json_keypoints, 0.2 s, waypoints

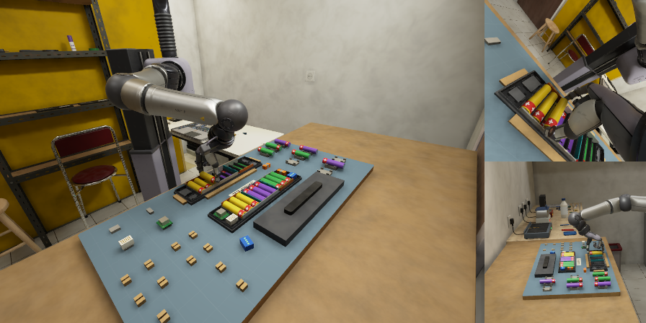R 279 -475 53, 0 0 -100, -78 63 0, 41, tips 13 4 105, 12 77 105, 5 38 53, -8 36 47. Base. Camera 420 -1004 350, -8 90 -44, 100 7 -4
{"arm": {"points": [278.6, -474.7, 172.8, 302.3, -494.0, 52.9, 255.4, -455.9, 52.7], "thumb": [12.9, 4.1, 104.7], "index": [12.4, 76.8, 105.5], "middle": [5.2, 37.5, 52.7], "ring": [-8.2, 35.9, 47.2]}, "base": [0.0, 0.0, 0.000]}

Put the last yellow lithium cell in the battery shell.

{"arm": {"points": [278.8, -474.3, 169.3, 296.4, -488.8, 49.3, 261.6, -460.4, 49.2], "thumb": [12.7, 15.0, 104.7], "index": [13.4, 66.5, 106.5], "middle": [5.2, 37.5, 52.6], "ring": [-8.2, 36.0, 47.2]}, "base": [-0.1, -0.2, 0.000]}
